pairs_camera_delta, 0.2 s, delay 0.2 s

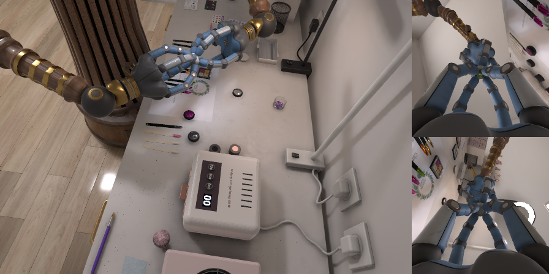R -50 -224 778, 80 -47 37, 37 -10 -92, 19, tips 0 -18 177, 20 0 178, 0 21 178, -21 0 178. L -20 -244 792, -78 50 -37, -14 45 88, 17, tips 0 17 177, 19 0 177, -1 -19 177, -21 1 178. Camera 1442, 7 -54 -84

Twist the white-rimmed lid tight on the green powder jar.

R: position x=+12 y=-12 z=+9 rotation rx=+0.4 ry=-0.2 rz=-0.5 grip=-15 thumb thumb_x=+0 thumb_y=+3 thumb_z=-1 index index_x=-7 index_y=+0 index_z=-3 middle middle_x=-1 middle_y=-6 middle_z=-3 ring ring_x=+7 ring_y=+0 ring_z=-3 | L: position x=-20 y=+7 z=-6 rotation rx=-0.3 ry=+0.2 rz=+0.7 grip=-15 thumb thumb_x=+0 thumb_y=-10 thumb_z=-5 index index_x=-17 index_y=+0 index_z=-8 middle middle_x=+1 middle_y=+16 middle_z=-9 ring ring_x=+18 ring_y=-1 ring_z=-9
